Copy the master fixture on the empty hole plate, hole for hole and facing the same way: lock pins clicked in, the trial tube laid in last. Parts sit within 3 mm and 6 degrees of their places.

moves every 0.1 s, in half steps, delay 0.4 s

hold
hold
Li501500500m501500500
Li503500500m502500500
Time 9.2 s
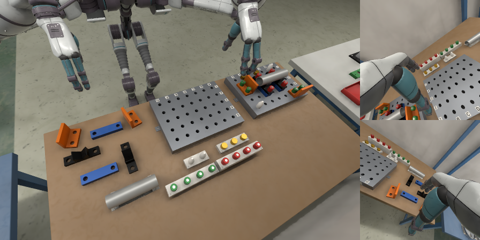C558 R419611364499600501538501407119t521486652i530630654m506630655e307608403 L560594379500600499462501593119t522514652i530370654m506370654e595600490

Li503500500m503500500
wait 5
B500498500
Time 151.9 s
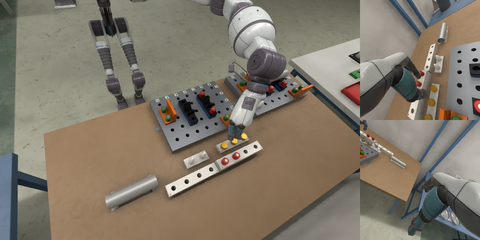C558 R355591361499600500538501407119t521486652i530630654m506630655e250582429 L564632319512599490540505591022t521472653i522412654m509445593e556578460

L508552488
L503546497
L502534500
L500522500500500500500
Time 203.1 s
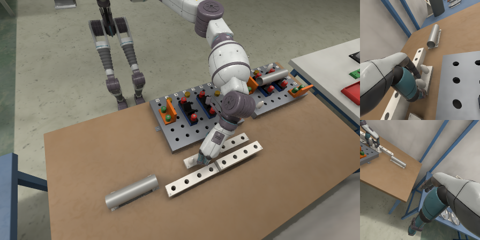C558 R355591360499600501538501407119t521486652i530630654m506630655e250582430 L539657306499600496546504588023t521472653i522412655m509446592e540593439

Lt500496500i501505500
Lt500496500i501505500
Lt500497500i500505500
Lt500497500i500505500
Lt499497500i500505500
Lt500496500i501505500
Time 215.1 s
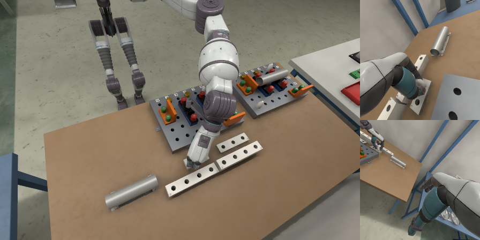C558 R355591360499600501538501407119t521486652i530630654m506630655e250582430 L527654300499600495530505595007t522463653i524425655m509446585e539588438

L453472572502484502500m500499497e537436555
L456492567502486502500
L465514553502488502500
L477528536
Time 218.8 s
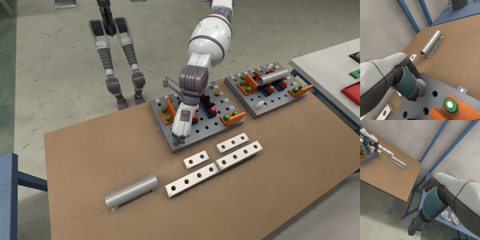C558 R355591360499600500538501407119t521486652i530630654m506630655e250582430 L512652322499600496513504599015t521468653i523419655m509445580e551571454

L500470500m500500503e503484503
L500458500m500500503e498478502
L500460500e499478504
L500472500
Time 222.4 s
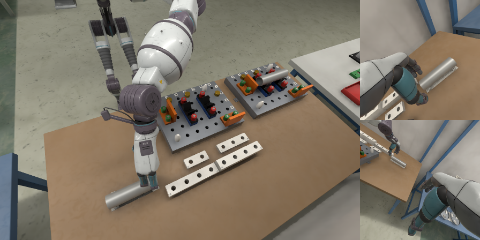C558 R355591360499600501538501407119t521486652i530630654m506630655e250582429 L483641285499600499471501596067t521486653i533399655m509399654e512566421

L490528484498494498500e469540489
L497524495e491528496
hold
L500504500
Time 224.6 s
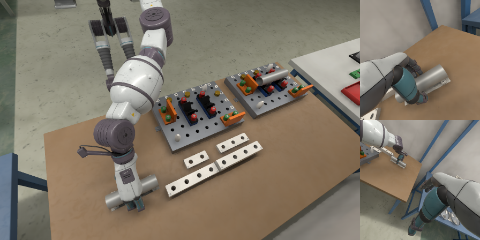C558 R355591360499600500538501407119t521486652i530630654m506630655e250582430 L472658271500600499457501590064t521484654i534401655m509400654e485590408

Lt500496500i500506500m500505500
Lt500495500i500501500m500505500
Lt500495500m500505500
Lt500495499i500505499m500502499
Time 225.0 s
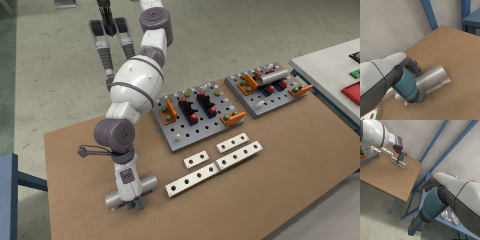C558 R355591360499600500538501407119t521486652i530630654m506630655e250582430 L472658271500600499457501590052t521480654i534408655m509406654e485590408

Lt501484497i499512498m500507498
Lt502473493i498517496m500513495
L500498500t503469492i498518496m499515495
L500490500t503468491i498519495m499516495
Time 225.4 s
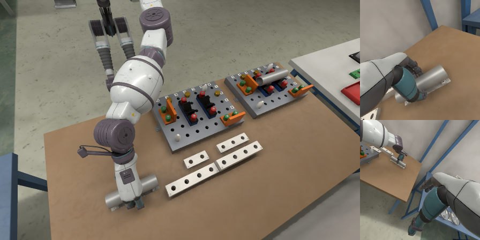C558 R355591360499600501538501407119t521486652i530630654m506630655e250582430 L472658271500600499457501590045t521476654i534410655m509411655e485590408

L500478500e504498501
L502458502e513496503
L506442509e526494504
L521434528
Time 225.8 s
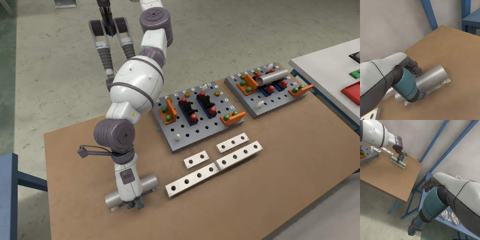C558 R355591360499600501538501407119t521486652i530630654m506630655e250582430 L472658271500600499457501590041t521474653i534413655m509412654e485590408

L536436549
L552444568
L557450579
L561458587e614468560
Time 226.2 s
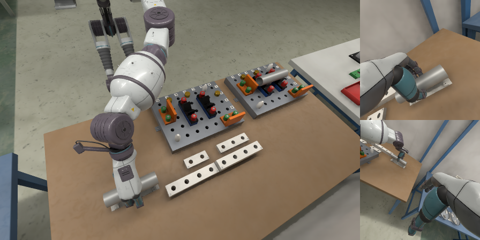C558 R355591360499600501538501407119t521486652i530630654m506630655e250582429 L473650272500600499457501590041t522474653i534413655m509413654e488590409

L559460587e605468564
L559464589e597476566
L561466589e592482573
L563468590e587480577
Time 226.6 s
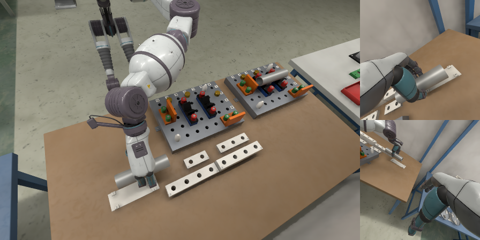C558 R355591360500600500538501408119t521486652i530630654m506630655e250582430 L483639287501600498457502590041t522474653i534413655m509413654e511584418

L563472590e578482575
L562478591e576488581
L562480591e570488581
L562482591e566492585
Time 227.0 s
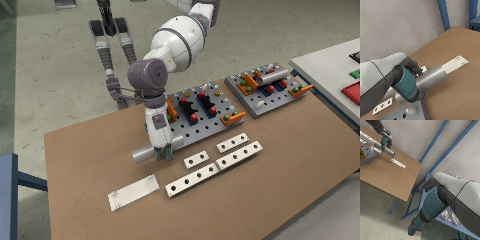C558 R355591360500600501538501407119t521486652i530630654m506630655e250582430 L495632305500600498457502590041t522474653i534413655m509413654e532579433

L562486593e560492585
L562488593e557492590
L564490592e554500592
L564496592e550506595
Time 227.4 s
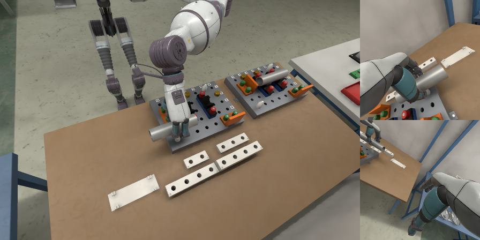C558 R355591360500600501538501407119t521486652i530630654m506630655e250582430 L508628324500600498457502590041t522474653i534413655m509413654e548576450

Re502500498 L561502589e544504593
L553514580e536506586
L543522564e526510568
L528538541e516516544
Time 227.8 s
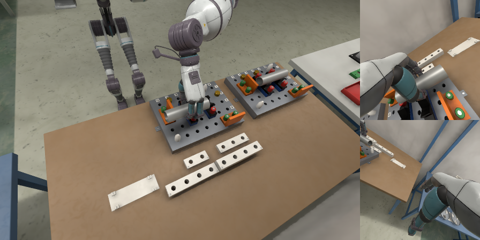C558 R355591360500600501538501407119t521486652i530630654m506630655e250582430 L520626344500600498457501590041t522474653i534413655m509413654e561575469

L512540516e506514517
Re502502498 L501534504
L500520500
L500510502
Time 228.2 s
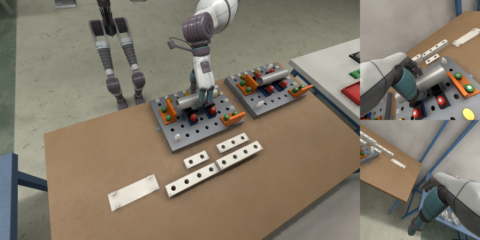C558 R355591361499600500538501407119t521486652i530630654m506630655e250582430 L530630359500600499457501590041t522474653i534413655m509413654e568577487

L500496500500498500500
hold
hold
L500502500500502500500
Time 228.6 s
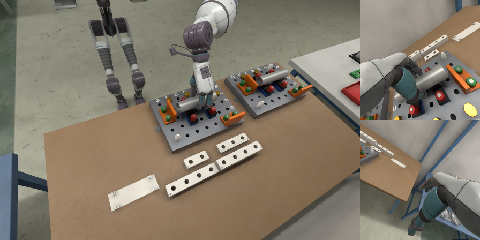C558 R355591360499600501538501407119t521486652i530630654m506630655e250582430 L531637360499600500457500590041t522474653i534413655m509413654e569581489

L500506498
L500508500
L500508500
hold
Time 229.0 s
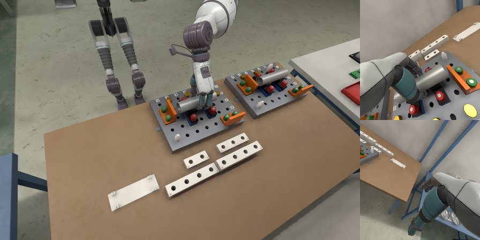C558 R355591360499600501538501407119t521486652i530630654m506630655e250582429 L531637360499600500456500590041t522474653i534413655m509413654e569581489

L500502500
hold
hold
L500502500t502476494i499514497m500512496
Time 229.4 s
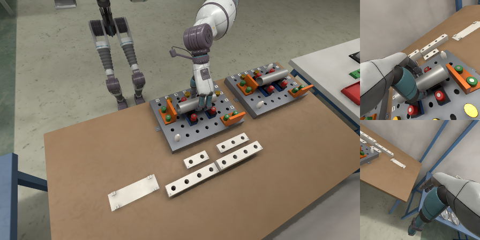C558 R355591360499600501538501407119t521486652i530630654m506630655e250582429 L531639360499600500457500590041t522474653i534413655m509413654e569582489

Lt500492499i500505499m500504499
Lt500501500i500499500m500499500
hold
Li500499500m500499500
Lt500500499i500499500m500499500
Lt500502500i500497500m500497500
Lt500506500i499493500m500493500
Lt500508500i500491499m500491499
Lt500505500m500494500
Li500497500
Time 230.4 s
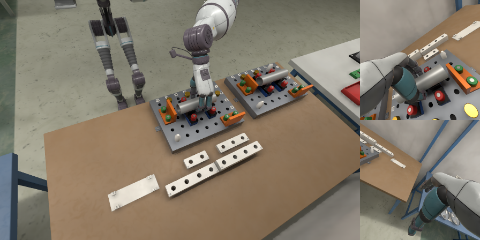C558 R355591360499600501538501407119t521486652i530630654m506630655e250582429 L531639360499600500457500590046t521477653i534410655m509410655e569582489

hold
L500498500t500499500e500492502
L500490500
L498478500
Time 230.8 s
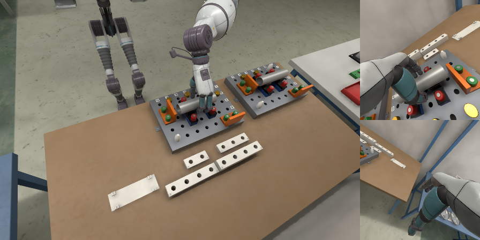C558 R355591360499600501538501407119t521486652i530630654m506630655e250582429 L531639360499600500457500590062t521484653i534401654m509401655e569582489

L498462500
L500442500
L502420500e498466500
L500408500e498460498
L500406500e496460499
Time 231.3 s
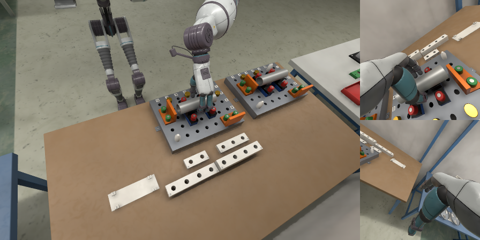C558 R355591360499600501538501407119t521486652i530630654m506630655e250582430 L531637360499600500457500590061t521483653i534401655m509401655e569580489

L500418500
L500432500
L500448500
L500464500
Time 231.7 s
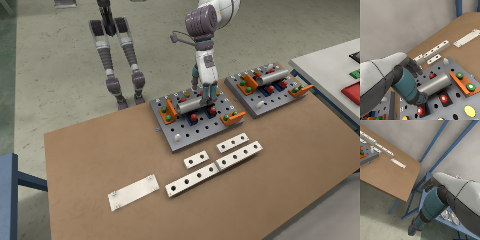C558 R355591360499600500538501407119t521486652i530630654m506630655e250582430 L531622360499600499457501590061t521483653i534401655m509401655e569574489

L500478498
L500490498
hold
hold
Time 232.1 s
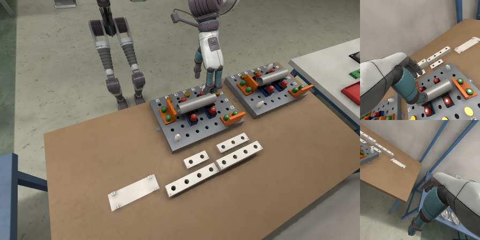C558 R355591360499600501538501407119t521486652i530630654m506630655e250582430 L531607360499600499457500590061t521483653i534401655m509401655e568569488

hold
hold
hold
hold
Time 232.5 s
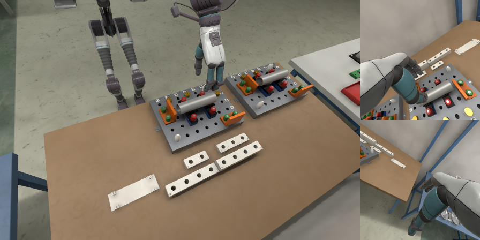C558 R355591360499600501538501407119t521486652i530630654m506630655e250582430 L531604360499600499457500590061t521483653i534401655m509401655e568568488

hold
hold
hold
hold
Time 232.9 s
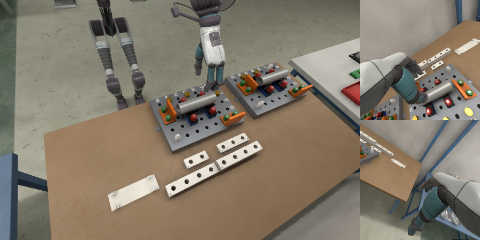C558 R355591360499600500538501407119t521486652i530630654m506630655e250582430 L531604360499600499457500590061t521483653i534401655m509401655e568568488

hold
hold
hold
hold
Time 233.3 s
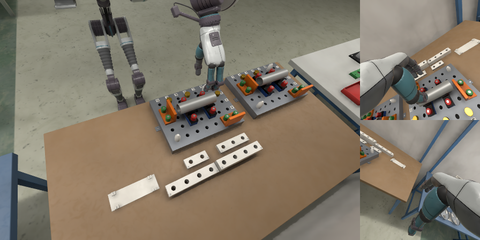C558 R355591360499600500538501407119t521486652i530630654m506630655e250582430 L531604360499600499457500590061t521483653i534401655m509401655e568568488

done
